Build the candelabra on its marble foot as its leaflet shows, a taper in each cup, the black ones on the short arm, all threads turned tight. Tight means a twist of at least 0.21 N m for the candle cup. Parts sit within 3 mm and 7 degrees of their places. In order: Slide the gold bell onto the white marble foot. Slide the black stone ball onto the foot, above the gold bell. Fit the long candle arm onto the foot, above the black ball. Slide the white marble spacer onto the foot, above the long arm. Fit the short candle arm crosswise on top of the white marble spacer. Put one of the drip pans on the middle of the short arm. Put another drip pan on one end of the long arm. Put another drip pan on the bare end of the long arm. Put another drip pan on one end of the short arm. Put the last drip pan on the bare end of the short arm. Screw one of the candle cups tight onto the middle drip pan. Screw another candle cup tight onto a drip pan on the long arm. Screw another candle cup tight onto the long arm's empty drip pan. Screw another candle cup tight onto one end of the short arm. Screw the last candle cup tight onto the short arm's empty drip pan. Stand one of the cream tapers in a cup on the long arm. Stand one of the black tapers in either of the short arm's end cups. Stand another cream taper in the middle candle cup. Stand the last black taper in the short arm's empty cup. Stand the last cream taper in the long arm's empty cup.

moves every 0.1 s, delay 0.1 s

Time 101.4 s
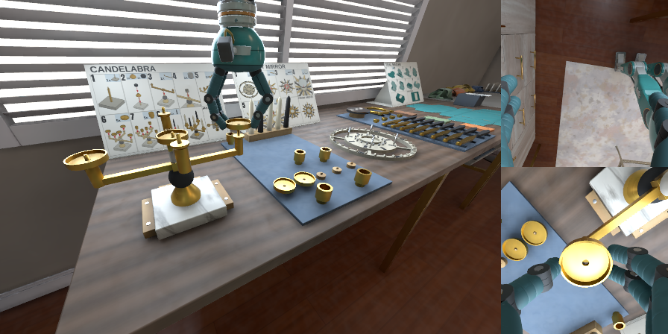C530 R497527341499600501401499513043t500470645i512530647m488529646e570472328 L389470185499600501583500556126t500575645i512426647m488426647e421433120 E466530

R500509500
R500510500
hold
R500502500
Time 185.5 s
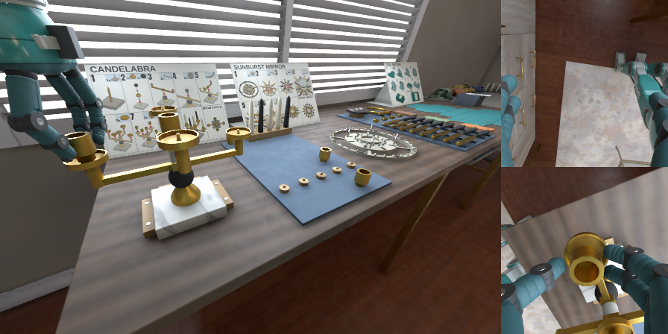C530 R441526312500600500471500596037t500472645i512527647m488527646e515474315 L389470185499600501583500556126t500575645i512426647m488426647e421433120 E466530

R500501501500445500500
R500500501500445500500
R500500500500445500500e500495501
R500500500500445500500
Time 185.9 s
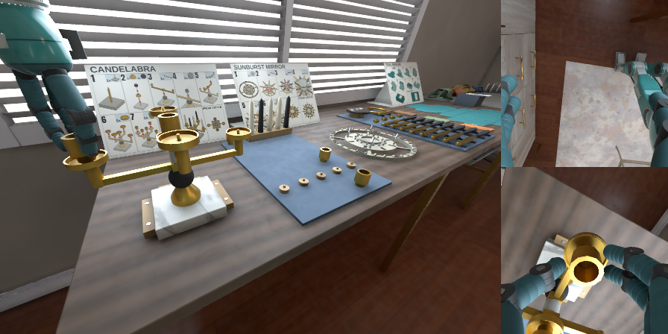C530 R441526312500600500410500544037t500472645i512527647m488527646e515473315 L389470185499600501583500556126t500575645i512426647m488426647e421433120 E466530

R500500501500445500500
R500500501500445500500
R500500501500445500500
R500500501500444500500e500495500
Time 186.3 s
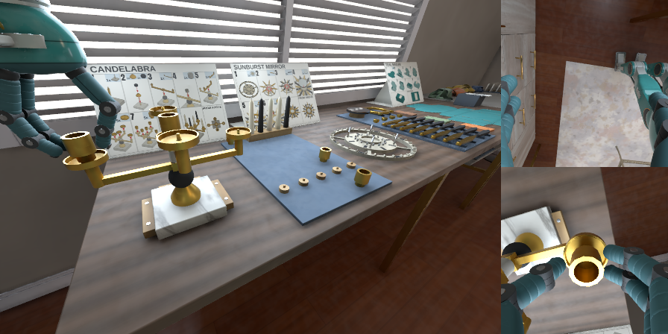C530 R441526312500600500407500464037t500472645i512527647m488527646e515472315 L389470185499600501583500556126t500575645i512426647m488426647e421432120 E466530

R500500500500445500500
R499499500500445500500
R499500500500445500500
R499500500500445500500
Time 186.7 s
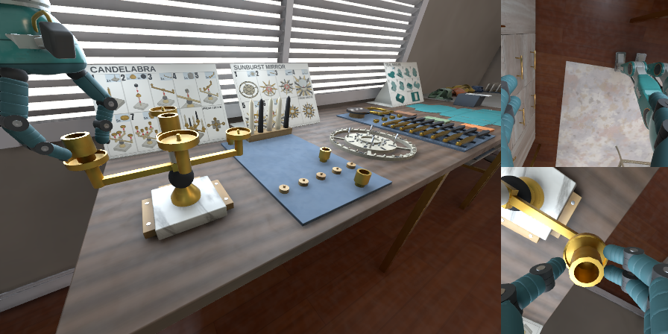C530 R441526313500600500464500407037t500472645i512527647m488527646e515471315 L389470185499600501583500556126t500575645i512426647m488426647e421433120 E466530

R499500500500445500500e500496500
R499500500500445500500
R500500500501444500500
R500500500500445500500
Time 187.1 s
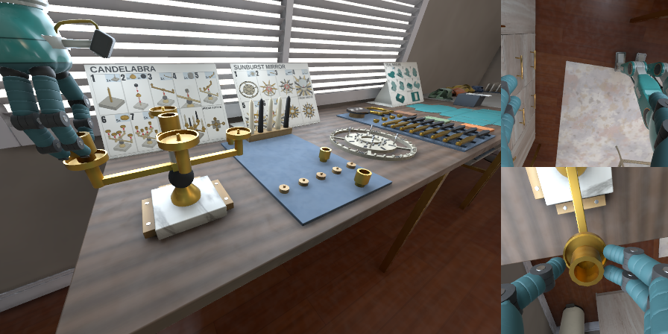C530 R441526313500600500544500410037t500472645i512527647m488527646e515470315 L389470185499600501583500556126t500575645i512426647m488426647e421433120 E466530

R500500500500448500500
R499500499500461500500e500497500
R500500499500477500500
R500500500500490500500
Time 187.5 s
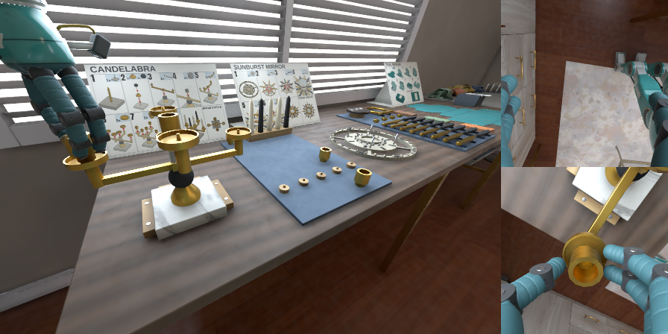C530 R440526312500600500590500456037t500472645i512527647m488527646e514469315 L389470185499600501583500556126t500575645i512426647m488426647e421433120 E466530

hold
hold
hold
R500499500500506500500t500507500i500491500m500492500
R500499500500512500500t500511500i500488500m500488500
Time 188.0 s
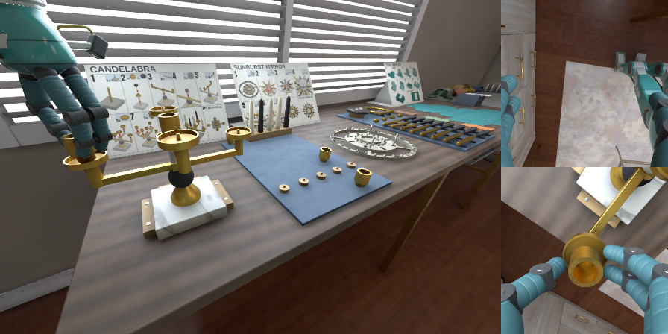C530 R440526312500600500592500461037t500472645i512527647m488527646e514469315 L389470185499600501583500556126t500575645i512426647m488426647e421432120 E466530

R500500500500514500500t500511500i500488500m500488500
R500501500500515500500t500501499i500498499m500499499
R500501500500523500500t500513495i500491496m500491496
R500501500500532500500t500524488i500482492m500483492
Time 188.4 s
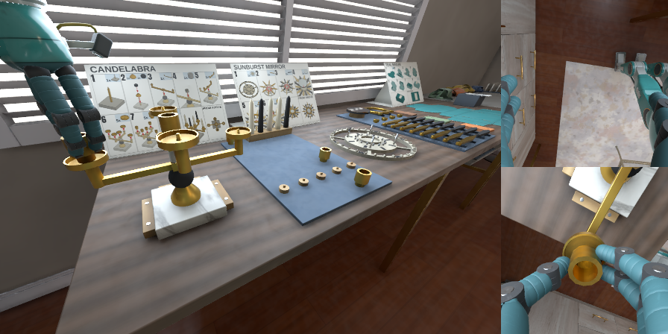C530 R440526312500600500583500444024t500478646i512519648m488520647e514469315 L389470185499600501583500556126t500575645i512426647m488426647e421433120 E466530

R500500500500542500500t500529485i500478490m500478491e501499500
R501500500500551500500
R501499500500555500500t500529486i500476490m500477491
R500500500500555500500
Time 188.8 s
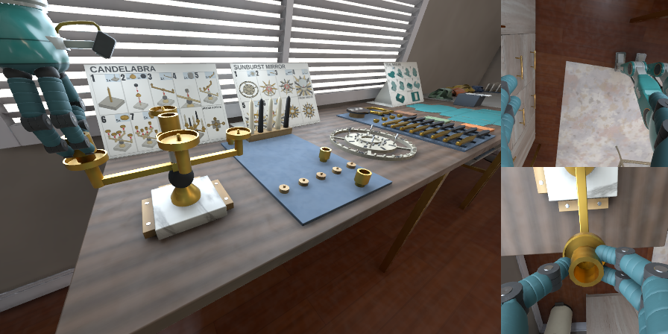C530 R441526312500600500536500407021t500480644i512518646m488519646e515470315 L389470185499600501583500556126t500575645i512426647m488426647e421433120 E466530

R500500500500555500500
R500500499500555500500e500499500
R500499499500555500500
R500499499500555500500
